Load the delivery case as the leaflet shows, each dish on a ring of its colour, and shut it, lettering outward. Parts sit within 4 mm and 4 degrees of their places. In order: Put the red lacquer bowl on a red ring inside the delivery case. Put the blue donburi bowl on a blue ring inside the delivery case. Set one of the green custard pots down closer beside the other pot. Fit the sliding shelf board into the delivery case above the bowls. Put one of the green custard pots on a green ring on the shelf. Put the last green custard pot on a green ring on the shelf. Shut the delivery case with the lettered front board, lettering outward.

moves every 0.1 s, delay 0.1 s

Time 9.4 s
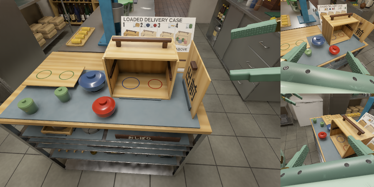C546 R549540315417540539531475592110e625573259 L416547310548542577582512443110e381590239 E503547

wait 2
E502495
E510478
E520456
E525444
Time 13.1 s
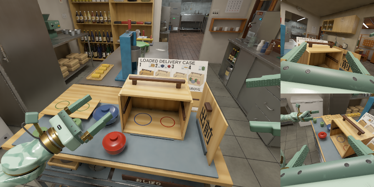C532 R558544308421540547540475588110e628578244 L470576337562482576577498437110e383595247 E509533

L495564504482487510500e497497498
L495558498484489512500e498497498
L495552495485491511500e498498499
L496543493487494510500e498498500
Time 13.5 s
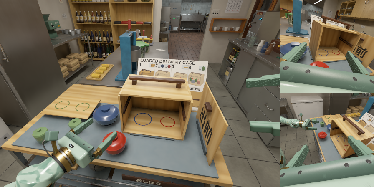C532 R558545308421540547540475588110e628578244 L468599337551509586586498449110e382595246 E509533

L496533493491496508500
L498519495494498505500
L499509497
L500502499499500501500
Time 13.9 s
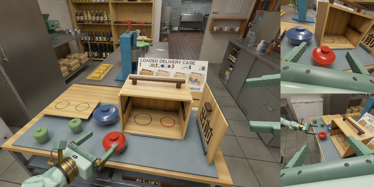C532 R558544308421540547540475588110e628578244 L467607335548518586588500452110e382595245 E509533

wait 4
L500499499
hold
hold
L500500501500500500460
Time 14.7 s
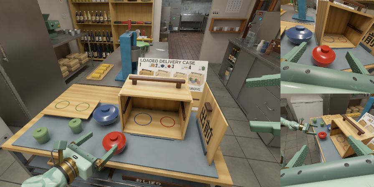C532 R558544308421540547540475588110e628578244 L467607335548519586587500452110e382594246 E509533

L504507508500500500460
L509514515500500500464
L513518523
L515517526500500501500
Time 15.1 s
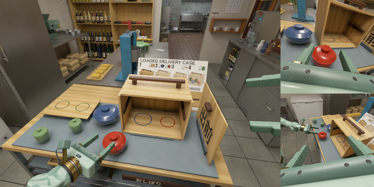C532 R558544308421540547540475588110e628578244 L470611339548519586588500452066e387599249 E509533

L514513525
L511508520
L506503511
hold
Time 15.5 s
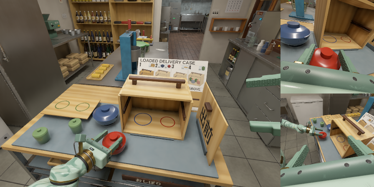C532 R558544308421540547540475588110e628578244 L475615349547519586588501452066e393603256 E509533

L500500500
hold
L500500500500500500460
L500499499500500500460
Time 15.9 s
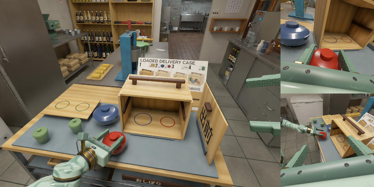C532 R558544308421540547540475588110e628578244 L475616349547519586588501452065e393603256 E509533

L500499499500500500460
L500499499500500500466
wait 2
L500498500
L503490499
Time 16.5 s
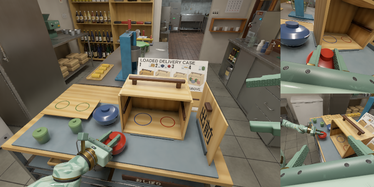C532 R558544308421540547540475588110e628578244 L475616349547519586588501452033e393603256 E509533

L509483498500499500500
L523484496500497500500
L538489494501496500500
L548495493501495500500
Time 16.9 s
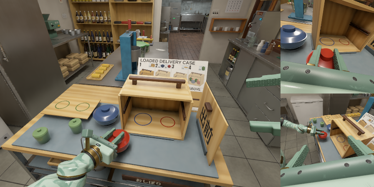C532 R558544308421540547540475588110e628578244 L484610348544519588589501455033e400607260 E509533

L552497492500495499500
L552498491500494499500e562528497
L551498492500494500500e563522495
L551500492500495500500
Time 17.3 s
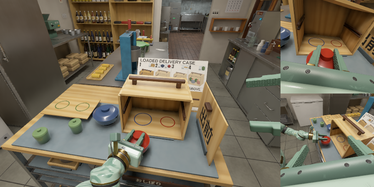C532 R558544308422540547540475588110e628578244 L506610345536519591593501463033e425618259 E509533

L550499493500495500500
L548500497500494500500
L545501501500494500500
L535501504500495499500
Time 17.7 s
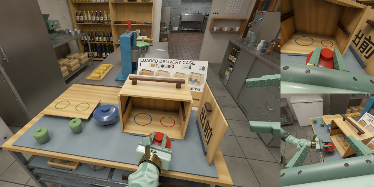C532 R558545308422540547540475588110e628578244 L526611344528519594596501471033e449620259 E509533

L523501505500496499500
L510501503
hold
hold
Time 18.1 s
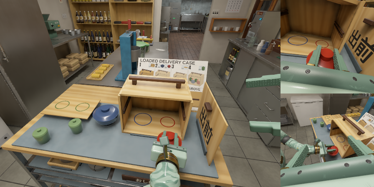C532 R558545308421540547540475588110e628578244 L532611345525519595597501474033e456619259 E509533

hold
L500499500
hold
L501499505
L502500514
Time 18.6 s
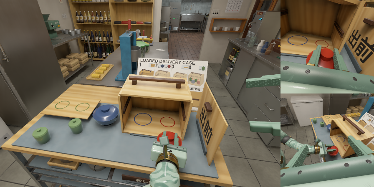C532 R558545308421540547540475588110e628578244 L532611346525519595597501474033e456618260 E509533

L504500526500500501500
L506501538
L507501544
L507500546
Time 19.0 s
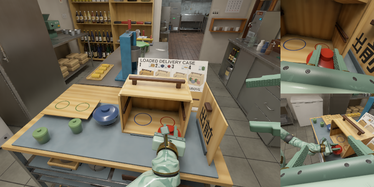C532 R558545308421540547540475588110e628578244 L534612360525519595597501475033e460614270 E509533

L507499545
L507500544
L507500542
L506500539
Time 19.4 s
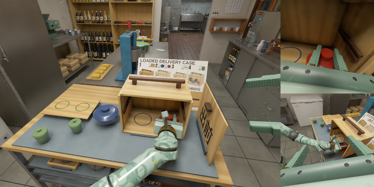C532 R558545308422540547540475588110e628578244 L537612379525519595597501474033e466604282 E509533

L505501531
L503504519
L501505508
L500503502
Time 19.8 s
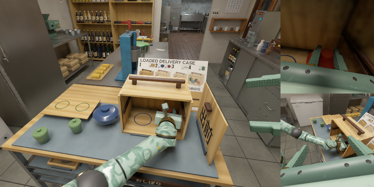C532 R558545308421540547540475588110e628578244 L539613388525519595597501474033e471596288 E509533

hold
hold
L500499500500500500500
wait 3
L500500500500500500540
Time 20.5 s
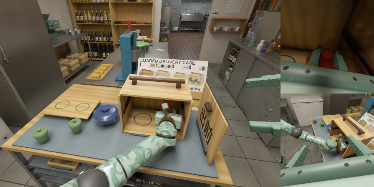C532 R558545308421540547540475588110e628578244 L539613388525519595597501474033e471596288 E509533

L500500500500500500540
L500500500500500500540
hold
L499499498
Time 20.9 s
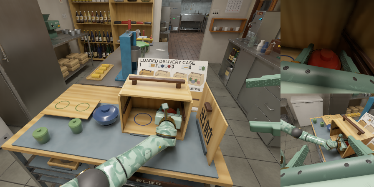C532 R558545308421540547540475588110e628578244 L539613388525519595597501474075e471596288 E509533

L497499491
L495498481
L493497468
L492495457
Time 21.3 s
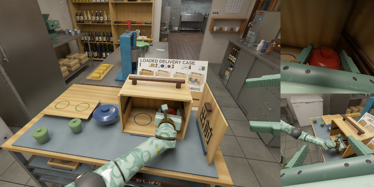C532 R558545308421540547540475588110e628578244 L538613383525519595597501474075e467602284 E509533

L491496450
L491497447
L486497450
L477496456501499500500
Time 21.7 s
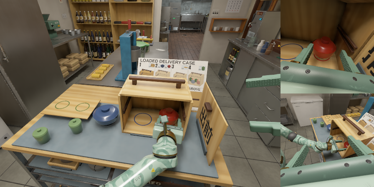C532 R558545308421540547540475588110e628578244 L534612363525519595597501474075e459614270 E509533

L464495472
L452494489501498500500
L446494501501498499500
L444495505501498500500
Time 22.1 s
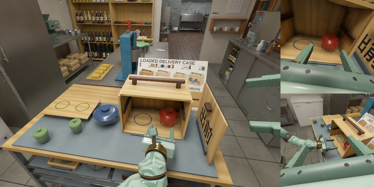C532 R558545308421540547540475588110e628578244 L519610353524518595597501475075e444619263 E509533

L446495505501498500500
L445494505501498500500
L445494505501498500500
L445494505501497500500
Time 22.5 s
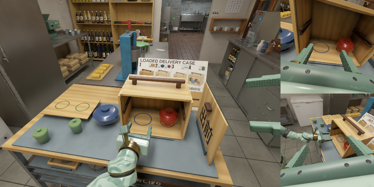C532 R558545308421540547540475588110e628578244 L496608355522517596597501477075e425617261 E509533

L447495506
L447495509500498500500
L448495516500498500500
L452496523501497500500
